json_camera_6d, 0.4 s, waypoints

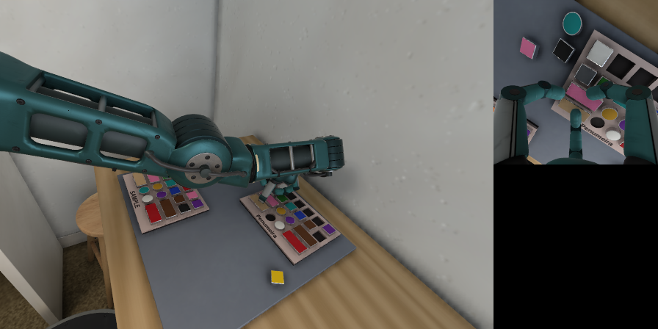R 59 79 662, -29 66 70, 48 73 -49, 37, tips 0 -27 137, 23 13 136, -23 13 136. Base. Camera 476, 12 -81 -58
{"arm": {"position": [0.059, 0.079, 0.662], "rotation": [0.826, -0.196, 0.528, 0.483, 0.728, -0.485], "gripper": 0.037, "thumb": [0.000, -0.027, 0.137], "index": [0.023, 0.013, 0.136], "middle": [-0.023, 0.013, 0.136]}, "base": [0.000, 0.000, 0.000]}

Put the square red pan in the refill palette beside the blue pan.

{"arm": {"position": [0.055, 0.076, 0.663], "rotation": [0.823, -0.210, 0.528, 0.494, 0.722, -0.483], "gripper": 0.039, "thumb": [0.000, -0.028, 0.137], "index": [0.024, 0.014, 0.136], "middle": [-0.024, 0.014, 0.137]}, "base": [0.000, 0.000, 0.000]}
